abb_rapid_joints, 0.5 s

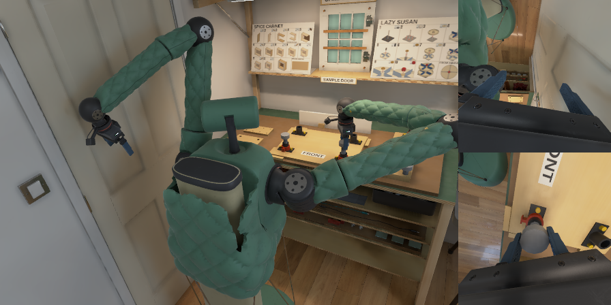R joints 120 55 -117 121 -76 80 -57, 649 -256 131, 0 0 -100, 89 46 0, 48. L joints 157 -3 24 135 20 84 13, -120 424 426, 32 12 -94, 6 99 15, 110. Torso joints 574. Base. Camera -765 -585 991, 69 51 -51, 52 -84 -14
T_ROB_R: MoveAbsJ [120.3,55.0,-117.1,120.8,-76.3,80.0,-57.0], vmax, fine, tool0;
T_ROB_R: g_MoveTo 48.5;
T_ROB_L: MoveAbsJ [157.2,-3.2,24.2,134.6,20.3,83.7,12.8], vmax, fine, tool0;
T_ROB_L: g_MoveTo 110.0;
Set_torso [574.3];
Set_base [0.0,0.0,0.0];

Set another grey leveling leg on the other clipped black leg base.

T_ROB_R: MoveAbsJ [122.3,54.4,-120.1,121.0,-76.0,78.1,-11.7], vmax, fine, tool0;
T_ROB_R: g_MoveTo 38.7;
T_ROB_L: MoveAbsJ [157.1,-3.2,24.3,134.8,20.3,83.5,12.8], vmax, fine, tool0;
Set_torso [575.6];
Set_base [0.0,-0.1,0.0];
